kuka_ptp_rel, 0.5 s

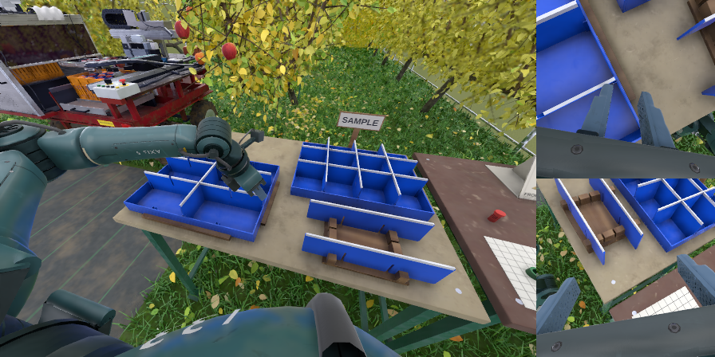R joints -12 57 56 114 -73 100 -60, 337 -418 245, 50 58 -65, 87 -37 33, 110. L joints 88 54 -89 121 -104 68 31, 451 145 124, 33 -27 -90, -62 -78 0, 30. Torso joints 345. Base. Camera 111 23 481, 73 20 -65, 27 -96 0

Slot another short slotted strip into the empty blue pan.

L: PTP_REL {A1 -0.80, A2 -16.39, A3 1.01, A4 -3.82, A5 2.74, A6 -0.07, A7 -8.36}
